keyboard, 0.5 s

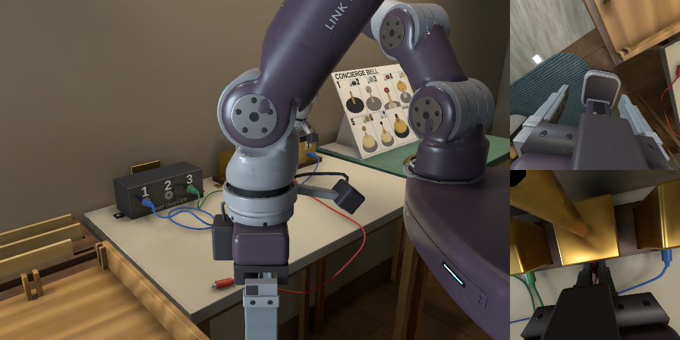R 80 390 1145, -20 95 25, 76 -1 65, 15. L 4 297 362, 0 100 0, 0 0 100, 94. Base. Camera 434, 0 34 94, 100 1 0

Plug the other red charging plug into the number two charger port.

R> d3 r5 s4 q1 z16 B 0 1 -0.1
